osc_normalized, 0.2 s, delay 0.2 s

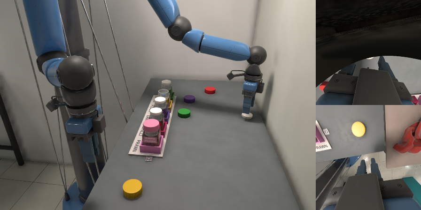R 309 -338 142, 0 0 -100, 36 -93 0, 17. L 577 305 49, 0 0 -100, -1 -100 0, 64. Base. Camera 725 -688 541, -46 76 -45, 86 50 -2

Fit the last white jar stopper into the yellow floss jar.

[0.000, 0.000, 0.000, 0.000, 0.000, 0.000, 0.63, 0.003, -0.004, -0.111, 0.000, 0.000, 0.000, -0.36, 0.000, 0.000, 0.000]
